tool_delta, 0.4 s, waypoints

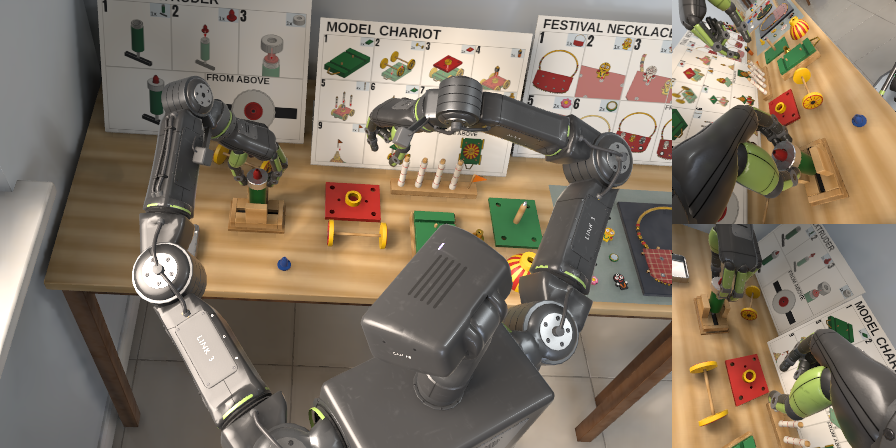R 166 931 838, 0 100 0, -70 0 72, 17, tips 15 25 124, 15 69 125, 6 44 74, -9 40 66, -21 39 59. L -60 1006 823, 2 100 1, -99 2 -14, 32, tips 16 -24 124, 23 -70 125, 6 -71 125, -10 -43 56, -22 -42 51. Base. Camera 1132, 7 81 59, 100 -9 0

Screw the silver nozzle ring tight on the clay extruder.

R500500500500500500499t500500500i500500500m500499499r500500500l500500500 L501499502499501484502t500502500i500498500m500498500r500500500l501501501 B500500500
